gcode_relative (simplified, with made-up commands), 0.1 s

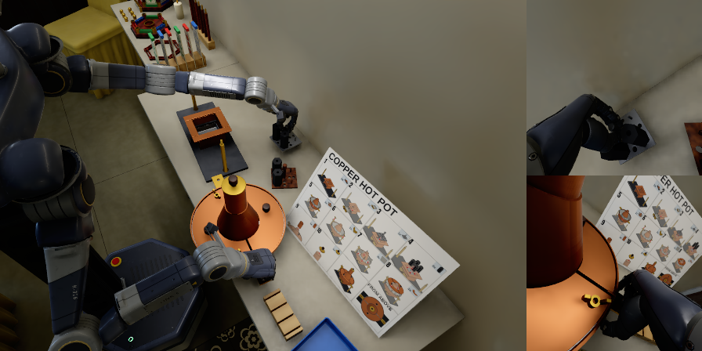R 426 -353 828, 2 0 -100, 100 0 2, 37, tips 15 11 124, 15 83 126, 7 43 74, -10 40 66, -22 39 60. L 726 85 868, 0 0 -100, -99 -12 0, 2, tips 15 -36 124, 24 -53 126, 6 -54 125, -10 -40 61, -21 -40 55. Base. Camera 287 -706 1741, 25 57 -79, 91 -41 -1

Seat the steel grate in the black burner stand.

T1 G91 G1 X0.0 Y0.0 Z0.0 A0.0 B0.0 C0.0 S36.7
T2 G91 G1 X-4.0 Y2.3 Z18.7 A0.0 B0.0 C0.0 S0.0
T2 M100 (middle) -0.4 1.0 -0.4
T2 M100 (little) -0.3 -0.1 -1.5
